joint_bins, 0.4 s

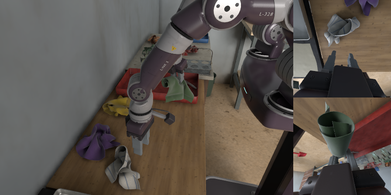R joints -18 38 16 101 -29 44 -24, 406 -155 955, -13 -39 -91, 92 -40 4, 29. L joints 12 25 51 70 0 33 -22, 466 276 915, 1 0 -100, -17 -98 0, 40. Torso joints 774. Base. Camera 319 734 1419, 22 -81 -55, -97 -26 -2

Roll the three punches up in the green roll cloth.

96 145 128 113 119 140 133 53 128 128 128 128 128 128 128 109 128 128 128 128
